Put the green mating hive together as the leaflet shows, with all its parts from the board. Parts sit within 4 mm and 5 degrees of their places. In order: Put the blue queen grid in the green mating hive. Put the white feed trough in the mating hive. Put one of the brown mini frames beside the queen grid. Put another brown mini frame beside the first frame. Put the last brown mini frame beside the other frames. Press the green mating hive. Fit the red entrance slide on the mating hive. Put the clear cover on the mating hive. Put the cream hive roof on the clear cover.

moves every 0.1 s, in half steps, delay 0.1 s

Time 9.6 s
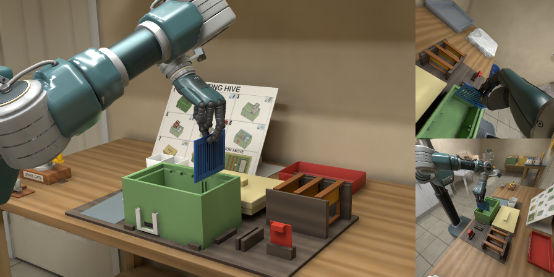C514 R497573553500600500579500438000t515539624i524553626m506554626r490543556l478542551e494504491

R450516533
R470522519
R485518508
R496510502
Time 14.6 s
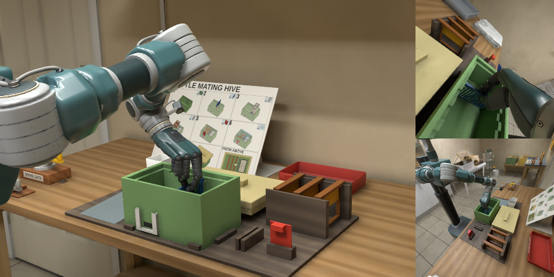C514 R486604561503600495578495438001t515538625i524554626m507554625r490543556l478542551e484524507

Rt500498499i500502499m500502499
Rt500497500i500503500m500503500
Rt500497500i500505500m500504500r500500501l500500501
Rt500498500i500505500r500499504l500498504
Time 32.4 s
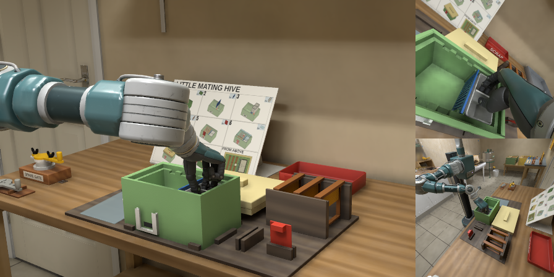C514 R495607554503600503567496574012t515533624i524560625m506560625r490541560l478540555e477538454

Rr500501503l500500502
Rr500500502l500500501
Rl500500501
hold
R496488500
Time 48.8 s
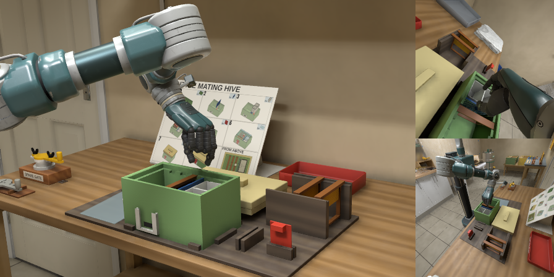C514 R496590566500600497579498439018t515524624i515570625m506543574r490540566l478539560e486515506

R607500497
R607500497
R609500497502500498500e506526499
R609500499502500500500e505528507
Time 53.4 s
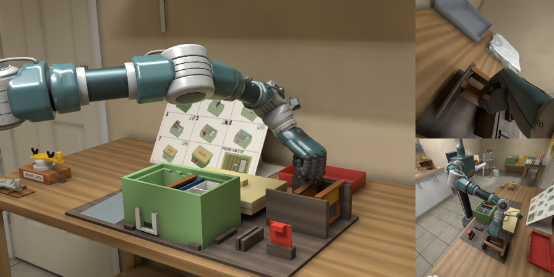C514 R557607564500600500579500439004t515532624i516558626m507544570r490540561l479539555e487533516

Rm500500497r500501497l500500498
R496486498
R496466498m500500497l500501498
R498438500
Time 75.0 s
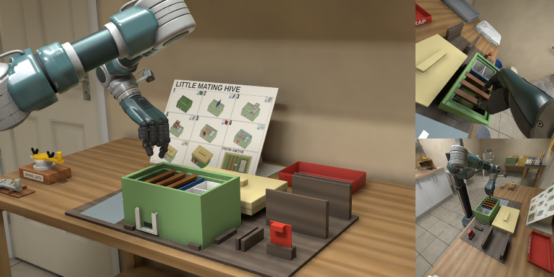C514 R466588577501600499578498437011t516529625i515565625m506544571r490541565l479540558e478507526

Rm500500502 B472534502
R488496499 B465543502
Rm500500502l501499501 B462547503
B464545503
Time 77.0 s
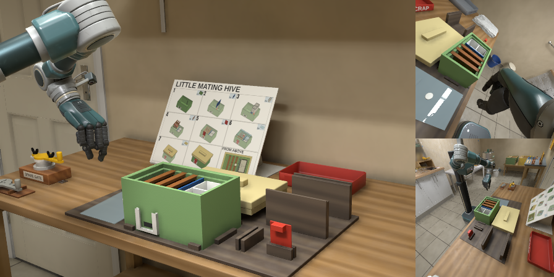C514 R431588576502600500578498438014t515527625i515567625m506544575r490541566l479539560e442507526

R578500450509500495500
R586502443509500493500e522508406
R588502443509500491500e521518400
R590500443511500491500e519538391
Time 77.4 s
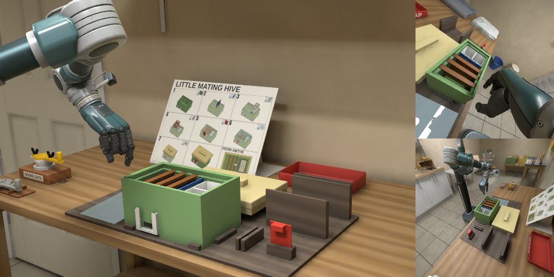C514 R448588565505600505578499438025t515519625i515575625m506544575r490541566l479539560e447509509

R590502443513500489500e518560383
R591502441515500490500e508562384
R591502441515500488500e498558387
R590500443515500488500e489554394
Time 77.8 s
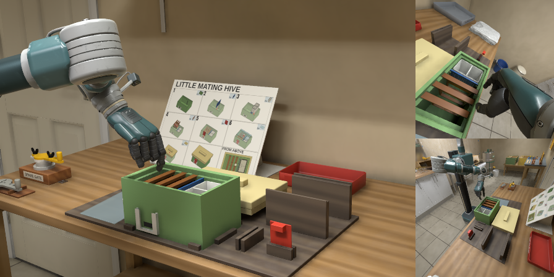C514 R467589554511598514579500438026t515519625i515575625m506544575r490541566l479539560e450518487

R590500443513500487500e484556406
R592500443513500487500e479554413
R593502441513500487500
R593502441515500490500
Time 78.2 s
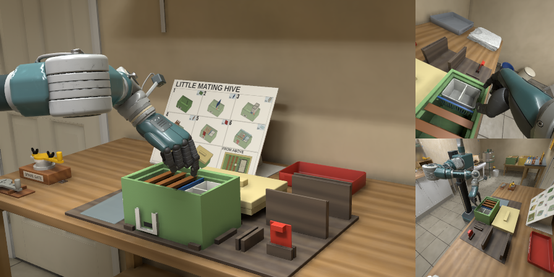C514 R487589542519595523579500438026t515519625i515575625m506544575r490541566l479539560e447529468

R591500441515500490500
R591500441513500489500
R592502443513500489500
R592502443511500491500
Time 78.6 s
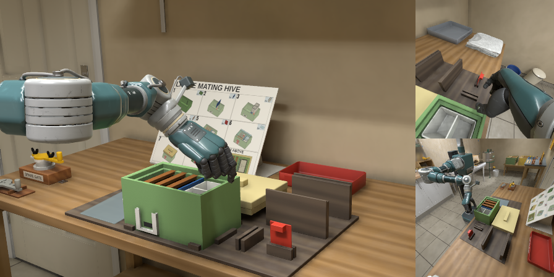C514 R506590530525592532579500438026t515519625i515575625m506544575r490541566l479539560e442535455

R590508443511500491500
R584526448509500493500
R573546455509500493500
R549564471
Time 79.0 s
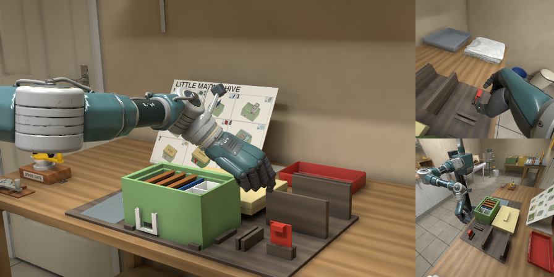C514 R525593519529588538579500439026t516519625i515575625m506544575r490541566l479539560e439538451

R526570485
R506562497
R498544498
R496524500
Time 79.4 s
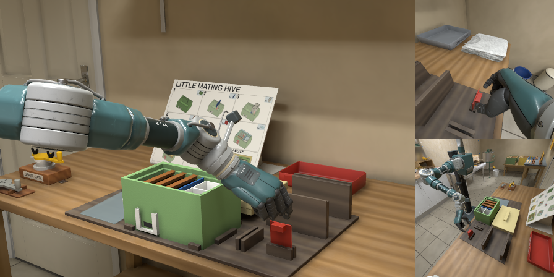C514 R530606516530587539579500439026t515519625i515575625m506544575r490541566l479539560e441538454

R496508502
hold
hold
hold
R498500500
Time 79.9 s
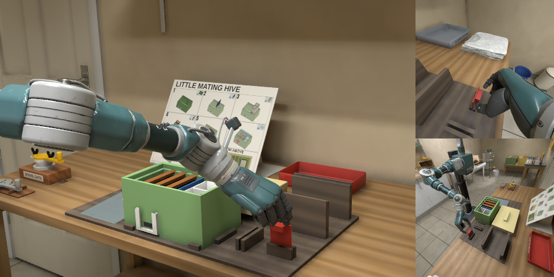C514 R530608516531587539579500439026t515519625i515575625m506544575r490541566l479539560e442538455

R500504500
R502508498
R502510498498498500500
R502510500
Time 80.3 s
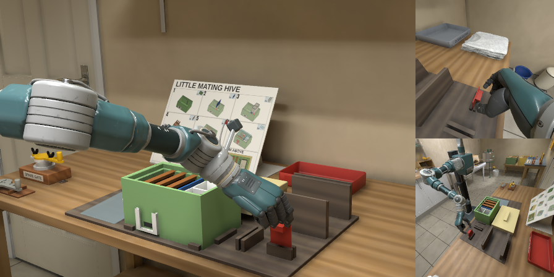C514 R531610516531587539579500439026t515519625i515575625m506544575r490541566l479539560e442538455

R500508502
R500506504
R500506504
R500508504t500502500
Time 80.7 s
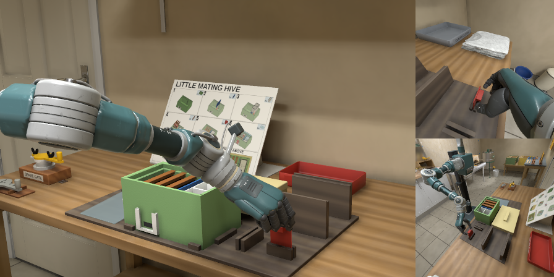C514 R532612516530587539580499439026t516519625i515575625m506544575r490541566l479539560e443538457

R500508502t500507499i500495499m500500499r500500499l500500499
R500506502t500503500i500498500r500499500l500501500
Rt500503500i500497500
Rt500508499i501492499m500500498r500500498l500500499
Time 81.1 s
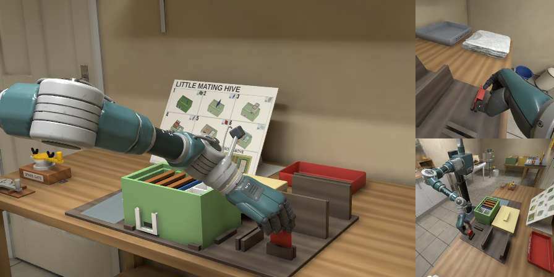C514 R532613517530587539580499439020t516523624i515572625m507544574r490540566l479539559e444538458

Rt500501500i500499500m500500501r500501500l500499500
Rt500506499i500495499m500500499r500501499l500500499
Rt499500500i499500500m500500501r500500501l500500501
Rt500507499i500493499m500500499r500500499l500501499
Rt501513497i502487497m500500497r500500497l501500497
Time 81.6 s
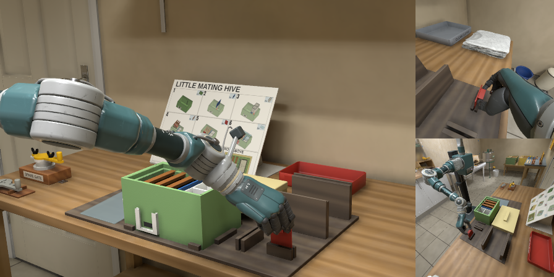C514 R532613517530587539580499439014t515527624i515568625m507544573r490540565l479539559e444538459

Rt501515496i502486497
Rt501515495i502485496m500500497r500500497l501501497
Rt501515496m500500497r500500497l500500498
Ri502485496m500500497l500500498
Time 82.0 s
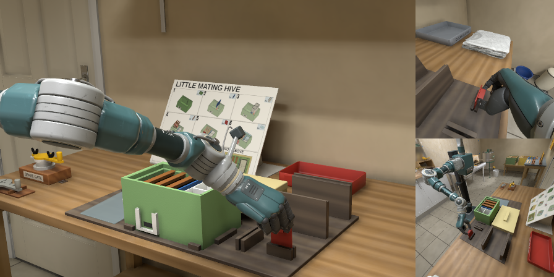C514 R532613517530587539579499439011t515529624i515567625m507544570r490541562l479540556e444538459

Rm500500497r500500497l500500498
R496494500
R496478500m500500497r499501497l500501498
R496456502
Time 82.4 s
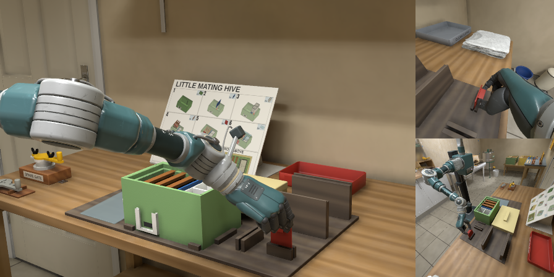C514 R532613517530587539579499439011t515529624i515567625m507544566r491540559l479540553e444538459

R498428502
R498408502m500501498r500501499l500501499
R498394502
R494390503
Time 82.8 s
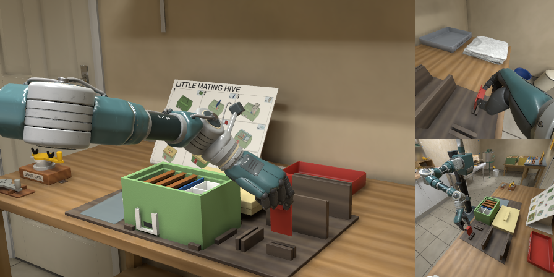C514 R532598517530587539579500439012t515529624i515567625m507544564r490542557l478541552e442538455

R481394508r500501499
R462408516498500498500
R433440529
R409472539498502500500
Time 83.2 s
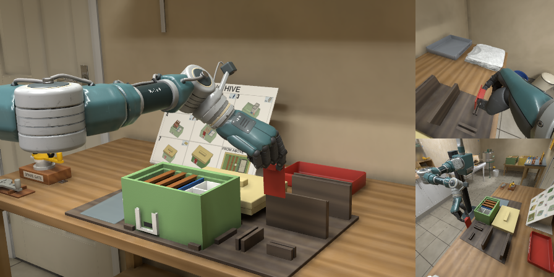C514 R527579520530587538579499439012t515529624i515567625m507545563r490542556l478542551e440537451

R397492543
R397498545498500500500
R395502545498500500500
R395502545
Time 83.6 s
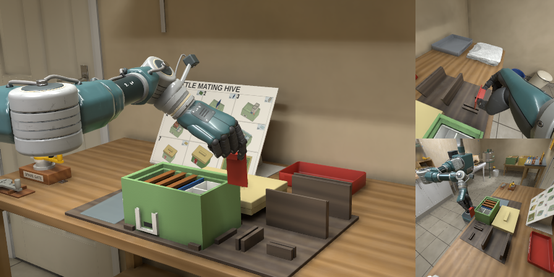C514 R508577528531588537579498439012t515529624i515567625m507545563r490543556l478542551e438537450

R395500545498500502500
R397500545498500502500
R395502545
R395502545498502500500e522480542
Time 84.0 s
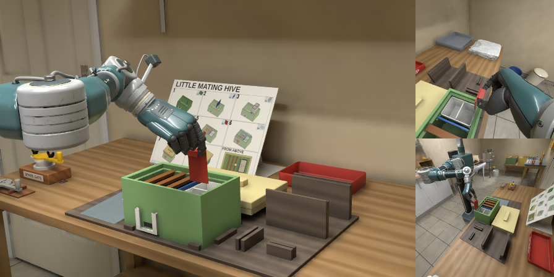C514 R487577537531588536579497438012t515529624i515567625m507545563r490543556l478542551e441536453

R395502545e526476555
R397502545498500500500e528472563
R401514542498500502500
R412528537
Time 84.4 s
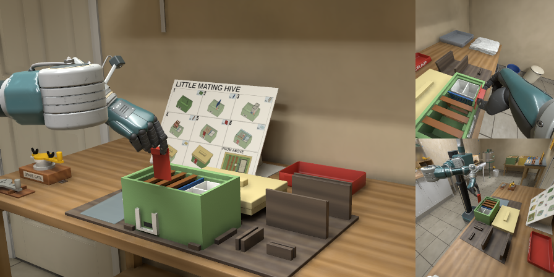C514 R467578546532588535578496438012t515529624i515567625m507545563r490543556l478542551e446532463

R439554524
R471570511
R492566501
R498552498
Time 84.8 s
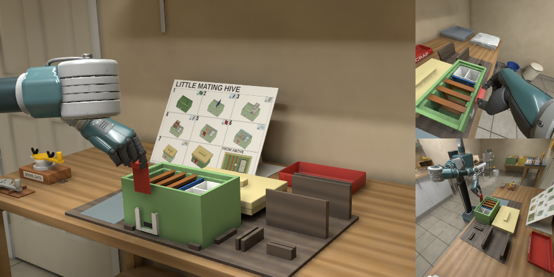C514 R457589551532589534578496438012t515529624i515567625m507545563r490543556l478542551e450532475

R496530500
R496516500
R496506500
R498506500e501496494
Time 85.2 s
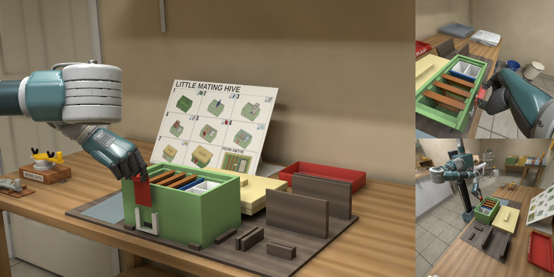C514 R457595550531589534578496438012t515529624i515567625m507545563r490543556l478542551e450534476

Re500494496
R498500500
R496500500
hold
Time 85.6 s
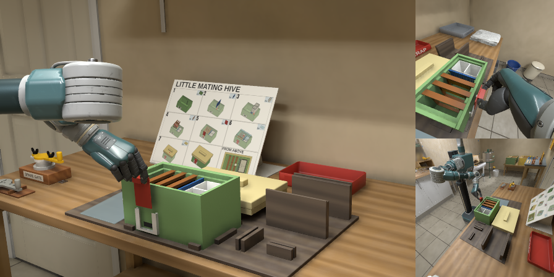C514 R457596550531589534578496438012t515529624i515567625m507545563r490543556l478542551e450534477

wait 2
R498500502
R502502504502500502500
R503504508504498504500
R503504508504498504500
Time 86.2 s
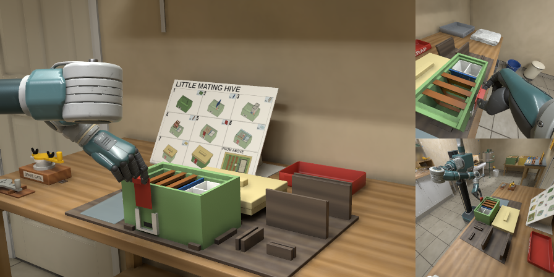C514 R458596551530589535578497438012t515529624i515567625m507545563r490543556l478542551e450534477

R501504508
R501504506
R500504504
R500506502
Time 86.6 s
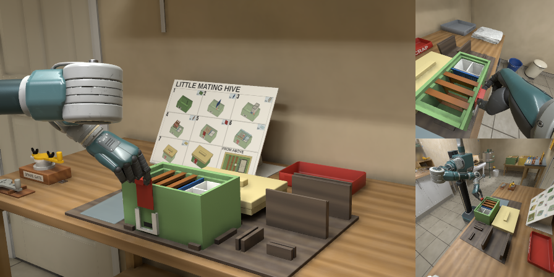C514 R459597553529589536579499439012t515529624i515567625m507545563r490543556l478542551e450534477

R498508500
R498510500
R496510500
R496510500
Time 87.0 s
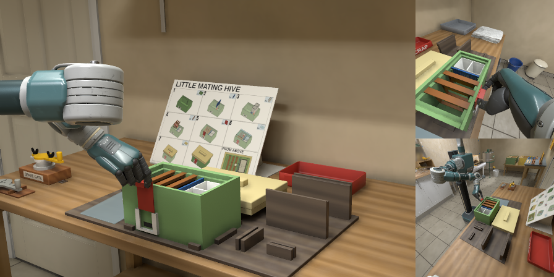C514 R459599553529589536579499438012t515529624i515567625m507545563r490543556l478542551e451535477

R496506500
hold
hold
R498512500
R498528500
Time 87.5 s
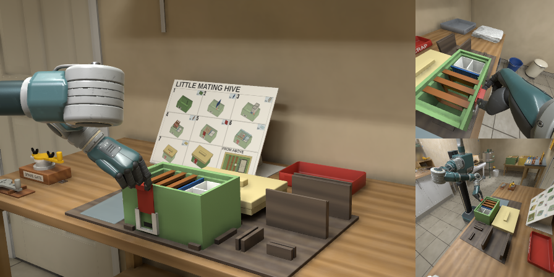C514 R459600553529589536579499439012t515529624i515567625m507545563r490543556l478542551e451535478

R498540500
R496542500
R496534500
R496524498
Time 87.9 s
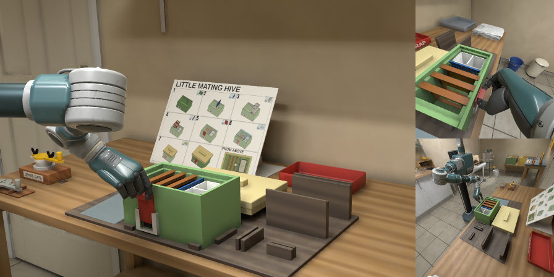C514 R459607553529589536579499439012t515529624i515567625m507545563r490543556l478542551e451538480

R496512500
hold
hold
R498500500
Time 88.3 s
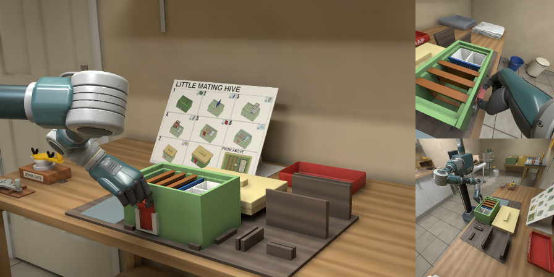C514 R459611553529589536579499439012t515529624i515567625m507545563r490543556l478542551e451539481

hold
Rt501508498i501492498
Rt500501500i500500501
Rt500499500i500501500
Rt500498500i500501500
Rt500498500i500502500
Rt500497500i500503500
hold
Rt500497500i500501500m500499503r500499502l500499501
Rt500497500m500499507r500499504l501497503
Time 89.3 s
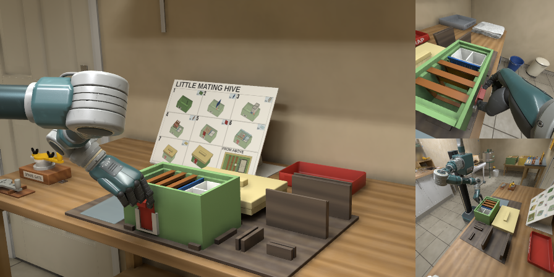C514 R459611553529589536579499439018t515525624i515571625m507545563r490543556l478542551e451539481

Rm500498507r500497505l501498505
Rm500500506r500499506l500499503
Ri500501500m499500505l500500502
Rr500501503l500500502
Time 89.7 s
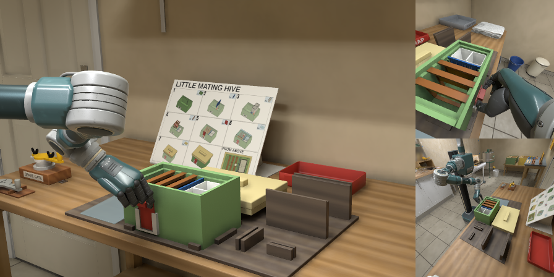C514 R459611553529589536579499439020t515522624i515571625m507543570r490540561l479539555e451539481

Rr500500502
Rr500500502
R496496500l501500502
R493482493r500500501
R489466487
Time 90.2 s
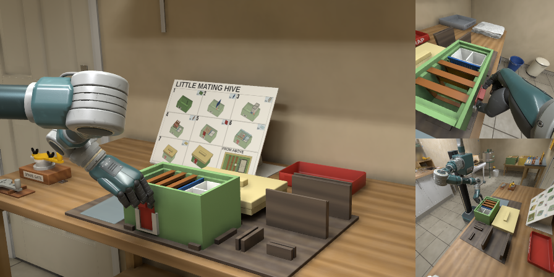C514 R459611553529589536579499439021t515522624i515572625m506543574r490540565l479539558e451539481

R482446480l500500501
R478434476
R476428475
R478432476
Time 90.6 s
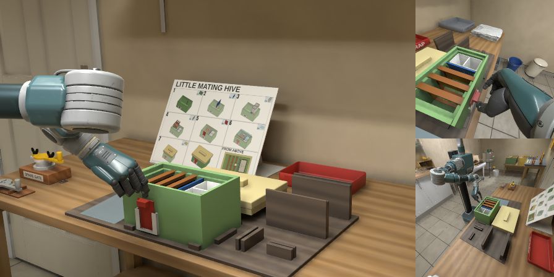C514 R456601549529589536579499439021t515522624i515572625m506543574r490540566l479539559e450537475

R480440478
R484452482
R489472491
hold
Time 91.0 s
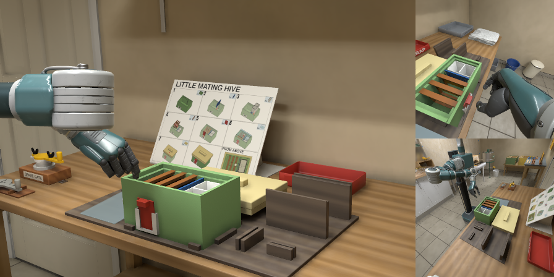C514 R452589545529589536579500439021t515522624i515572625m506543574r490540566l479539559e448535469

R498498500
hold
hold
Rt500499500i500501500
Rt500492502i499509502
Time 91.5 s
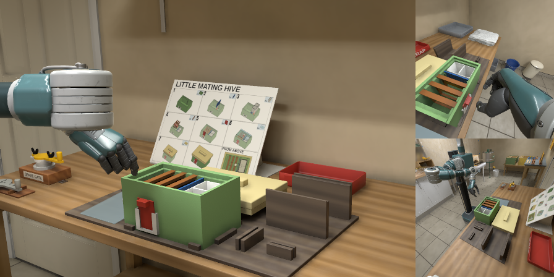C514 R452588544529589536579500439021t515522624i515573625m506543574r490540566l479539559e448535468

Rt500480502i499519501
Rt500471500i500528499
Rt500474497i500522497
Ri501514497
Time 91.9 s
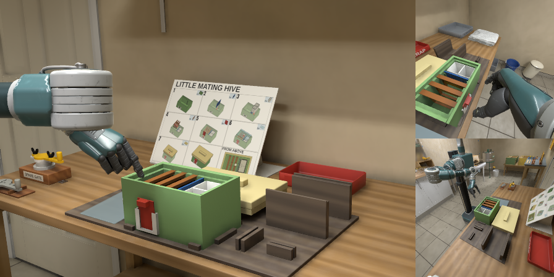C514 R452588544529589536579500439057t515499626i515597626m506543574r490540566l479539559e448535468

hold
hold
hold
R494500523498500502500t500509501i499495501e509486529
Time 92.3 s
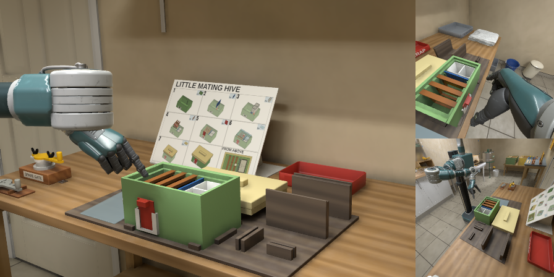C514 R452588544529589536579500439071t515488623i515605624m506543574r490540566l479539559e448535468

R489500551496500504500t500515501i499489501e519484566
R485500583489500507500t500515499i500488501e525478607
R483502601485500510500t500512494i500488496e521482625
R482502611483500512500t500511487i500487488e509480640
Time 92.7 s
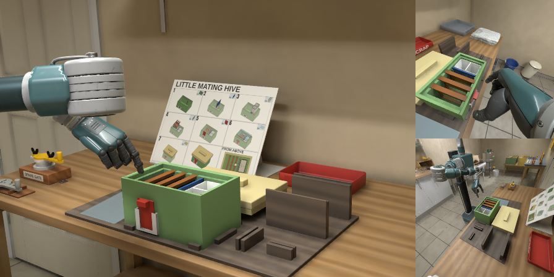C514 R450588556525591532579499439050t515503623i515593625m506543574r490540566l479539559e451532481

R480504613480500514500t501510485i501487483
R478504614478500516500t501509488i501490487
R478502614478500518500i502490494e474468634
R480508615478500516500i500497499e462454629
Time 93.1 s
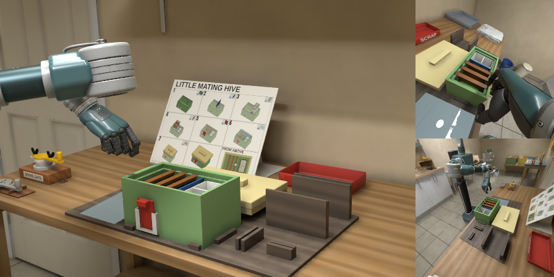C514 R446590578515597518579499438029t516516608i516577608m506543574r490540566l479539559e452529509

R482514611482500514500t501505499i501496499e455472622
R484542597487500511500t500503499e459510602
R486570575489500509500t500505499i501495498m500500498r500500498l500500498
R491594543t500502500i500499500m500500501r500500501l501500500
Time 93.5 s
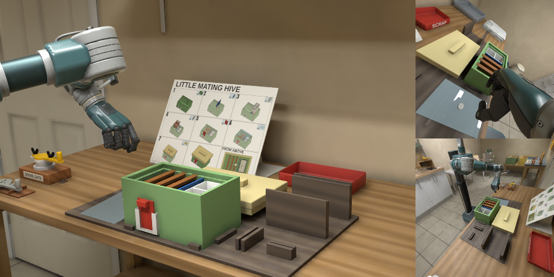C514 R442595599506600506579499438022t516521606i517572607m506543574r490540566l479539559e443524534

R496606518i500498500m501500500r499500500l501500500
R498602500t500498501i499501501m500500501r500500501l500500501
R496588496t500500501e493548513
R496566498
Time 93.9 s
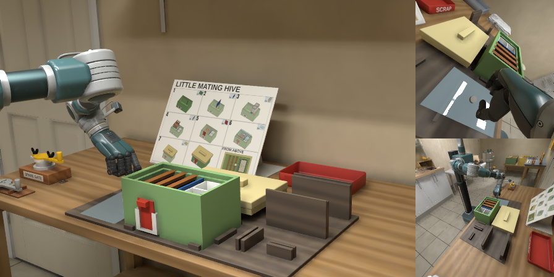C514 R442615603505600504579499438020t516522606i517570607m506543574r490540566l479539559e440536543

R496546500t500501500i500501500
R498524500
R498510498
hold
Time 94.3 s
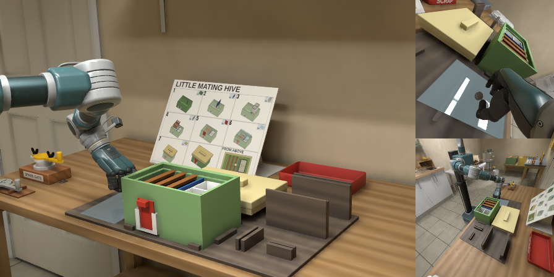C514 R442624603505600504579499438020t516523607i517571607m506543574r490540566l479539559e438541544

R498500498
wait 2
R498500500
R498504502
R498508504
R496508504
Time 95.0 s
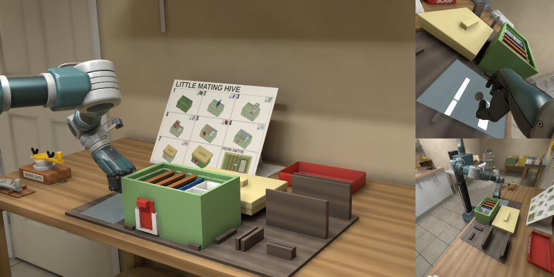C514 R442625603505600505579499438020t516523607i517571607m506543574r490540566l479539559e438542544

R496508502502500502500
R498508502
R500508502
R498508502
